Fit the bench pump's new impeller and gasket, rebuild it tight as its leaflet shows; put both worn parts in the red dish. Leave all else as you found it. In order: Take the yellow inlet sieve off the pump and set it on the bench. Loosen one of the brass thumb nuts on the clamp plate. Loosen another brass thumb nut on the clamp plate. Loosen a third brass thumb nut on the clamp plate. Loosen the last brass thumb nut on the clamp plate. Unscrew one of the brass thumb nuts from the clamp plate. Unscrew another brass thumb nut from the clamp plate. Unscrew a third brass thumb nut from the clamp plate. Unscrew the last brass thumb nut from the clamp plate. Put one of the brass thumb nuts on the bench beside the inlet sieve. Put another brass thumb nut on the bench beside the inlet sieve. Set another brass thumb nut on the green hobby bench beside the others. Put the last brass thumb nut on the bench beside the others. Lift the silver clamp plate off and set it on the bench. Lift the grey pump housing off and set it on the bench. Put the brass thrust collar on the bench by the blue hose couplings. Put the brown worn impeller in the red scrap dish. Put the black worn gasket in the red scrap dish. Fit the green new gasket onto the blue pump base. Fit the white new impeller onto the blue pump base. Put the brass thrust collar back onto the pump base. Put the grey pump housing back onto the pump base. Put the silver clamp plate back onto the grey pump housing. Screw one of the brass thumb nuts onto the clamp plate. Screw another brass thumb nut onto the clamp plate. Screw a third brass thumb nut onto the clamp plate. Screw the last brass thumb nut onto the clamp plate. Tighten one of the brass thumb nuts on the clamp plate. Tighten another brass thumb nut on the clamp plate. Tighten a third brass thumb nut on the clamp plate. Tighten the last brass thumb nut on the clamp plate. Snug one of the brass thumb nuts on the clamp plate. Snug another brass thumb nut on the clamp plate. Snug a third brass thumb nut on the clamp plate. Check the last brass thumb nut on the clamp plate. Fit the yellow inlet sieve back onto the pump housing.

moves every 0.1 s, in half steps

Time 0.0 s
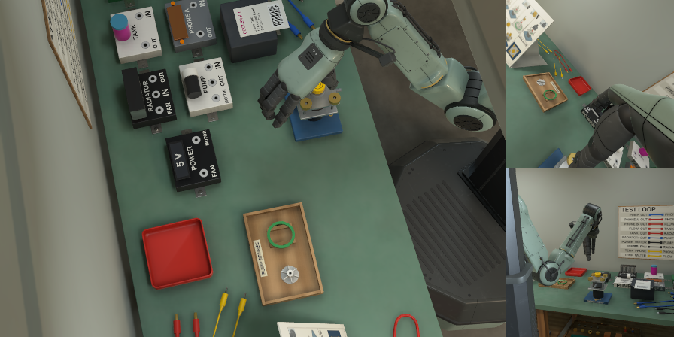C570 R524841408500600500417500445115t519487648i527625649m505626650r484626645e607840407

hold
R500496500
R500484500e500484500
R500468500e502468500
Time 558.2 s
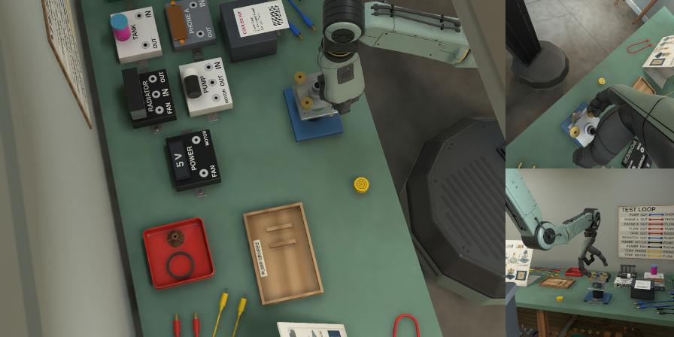C570 R539853430475584549538555425080t519507649i531606650m508606650r486548580e622800417

R487500493500422500500
R489500491500422500500
R489500489500422500500
R491504489500434500500
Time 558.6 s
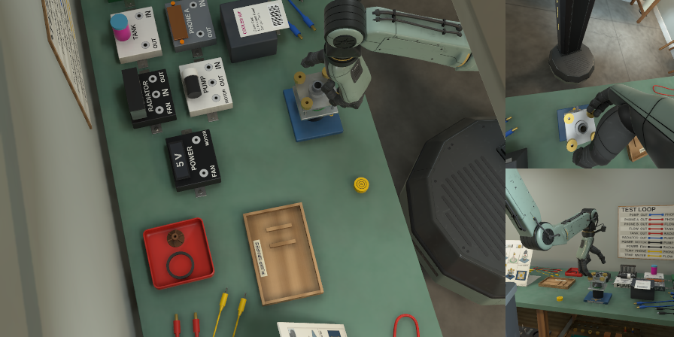C570 R535853427452584525574554461080t519507649i531606650m508606650r486548580e623801416

R495512493500466500500
R500516500502504500500
R503512506502544500500
R505510511500570500500
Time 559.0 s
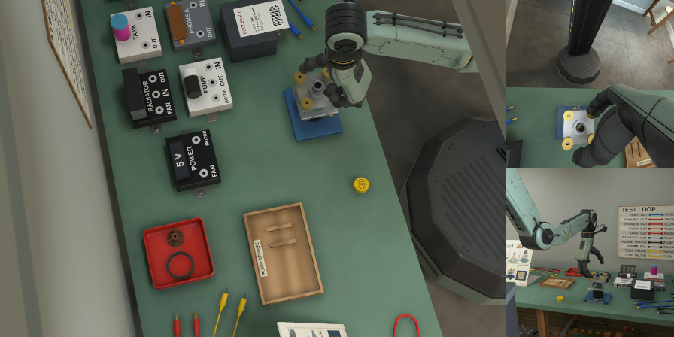C570 R536855426452584525575554461078t519507649i530602650m508605649r486548580e622801415

R507510513500580502500i500505500
R511508511502582502500
R511508509502582502500i500506500
R513508507502580502500i501507500m500501501
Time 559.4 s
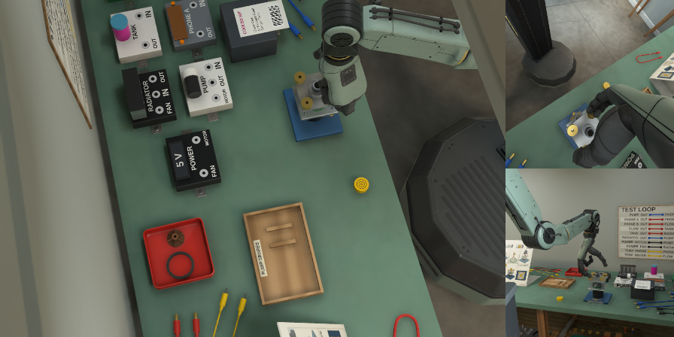C570 R539855429475584548540554426078t519507649i530602650m508605649r486548580e621800417

R514508505502580502500i501508500
R514510503502582502500i501508500
R516510499502582502500i500509500
R516510497502582500500m499502501
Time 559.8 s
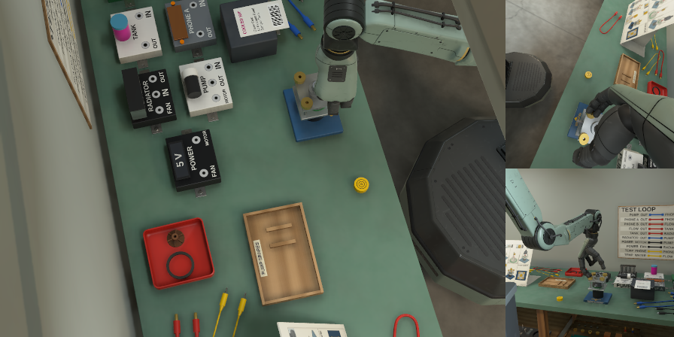C570 R544855430507584553490554416078t519507649i531602650m509605650r486548580e623801418

R514510495502582500500i500510500
R513510493502582500500i501511499
R511510491502580500500
R511510489502580498500i501512499
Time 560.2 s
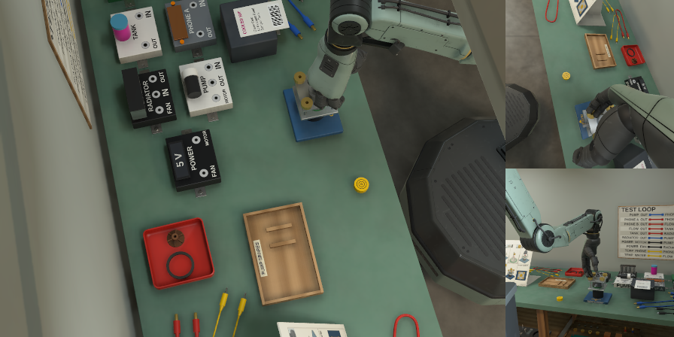C570 R548855427536585539443553437078t519507649i531603650m508605650r486548580e625802418

R507510487502582498500i501513499
R505510484502582498500
R503510484502582498500i501513499m500503500
R501510484502580498500i501514499
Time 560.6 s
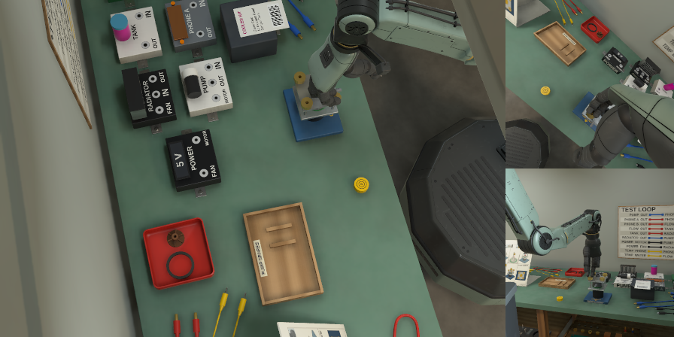C570 R550855423552585511418553481078t519507649i530603650m508605650r486548580e628804418

R497510484502578498500
R495510484502578496500i501515498
R493510485500578496500
R491512487500578498500i502515498
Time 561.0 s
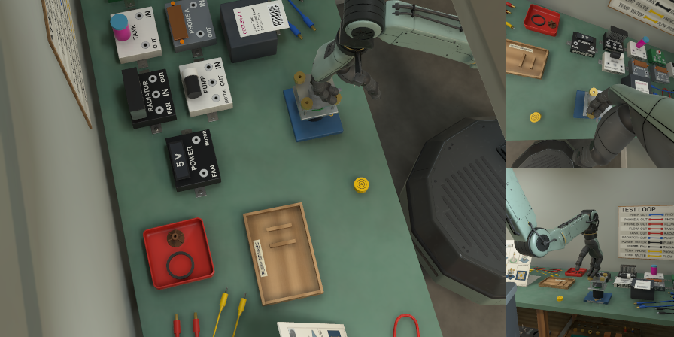C570 R550855418550584480421554530079t519507649i530604650m508606650r486548580e630805417

R489512487500578498500i502515498
R487510489500578496500i502516498m500503500
R487510493498576496500i502516498
R485512493498576498500
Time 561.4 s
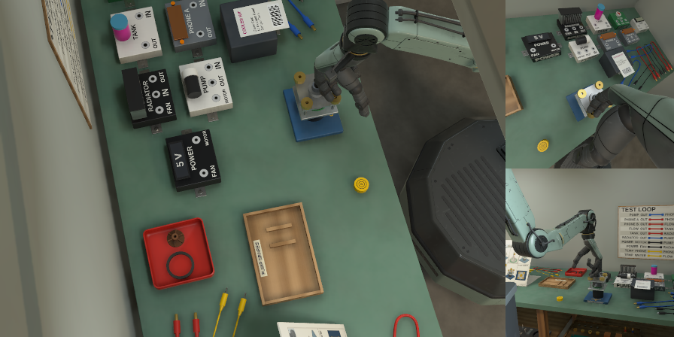C570 R546855415531584456451554568079t519507649i530604650m508606650r486548580e631805416

R484512497498576498500
R484512499498576498500i503516499m501502500
R484512501498576498500
R484512503498576498500
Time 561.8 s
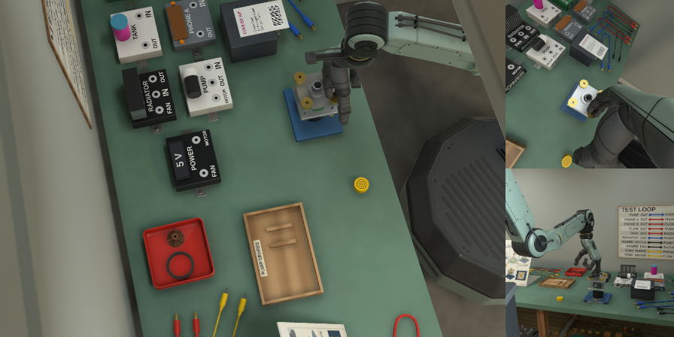C570 R542855414505584446490554584080t519507649i530605650m508607650r486548580e631805415

R484512505498574498500i504516498
R485512507498574498500i504517498
R487512509498576498500
R487512513496578500500m500499500
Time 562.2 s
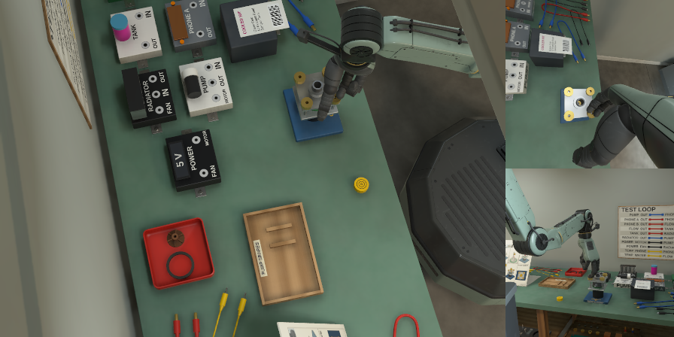C570 R538854415472584454542554573080t519507649i531605650m509608650r486548580e629804414

R489514513496578500500
R491514515498578500500
R494514518498576500500
R494514518498576500500i503517497m500499500
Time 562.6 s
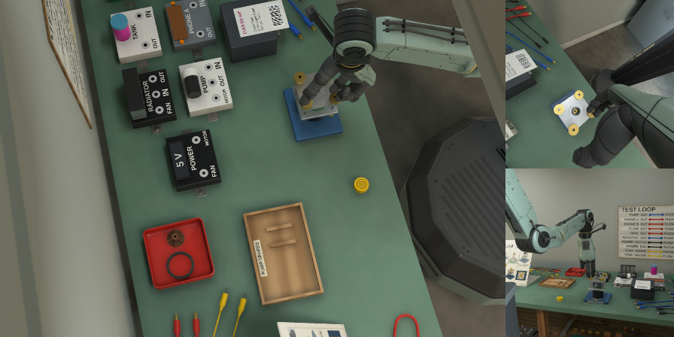C570 R534854419451584477575554537080t519507649i531605650m509607650r486548580e626803414

R497506514498558500500
R501496508498526502500
R504494504
R502496502i501503500
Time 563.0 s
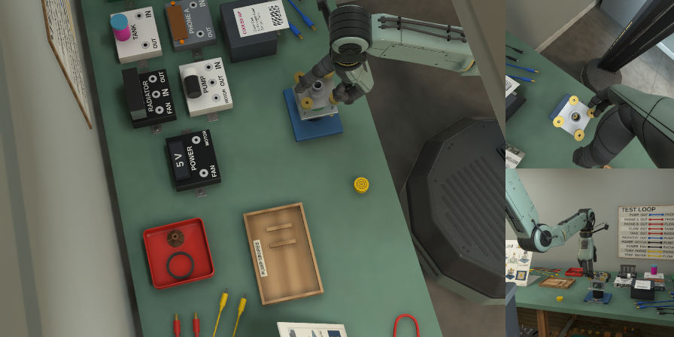C570 R534854421447584490582554517087t519507649i534621648m509606650r486548580e625802414

Ri498488502
R500500500500502500500i497485502
hold
R500500500500500500500
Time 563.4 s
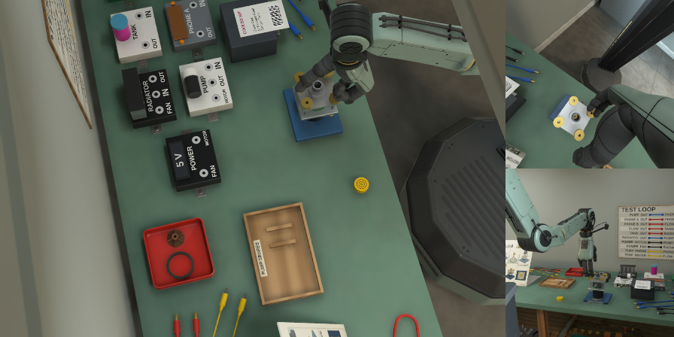C570 R534853421446584490582555516081t519507649i531607650m509606650r486548580e625802415

R502500496500480500500i500498500
R503502490500448500500
R503504486500428500500
R505502486500424500500
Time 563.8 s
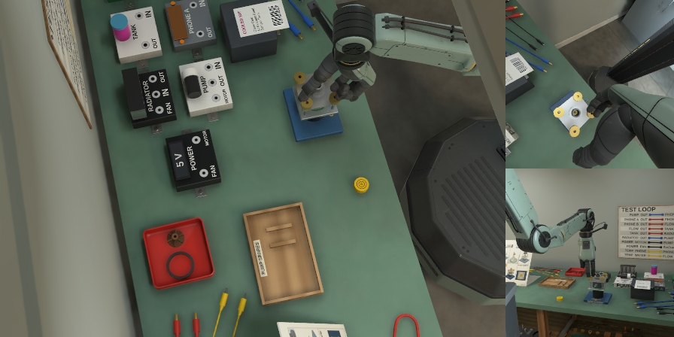C570 R535854419453584472572554543080t519507649i531606650m509606650r486548580e626803414

R509500487500424500500
R511500489500424500500
R511500489500426500500
R513500491500426500500
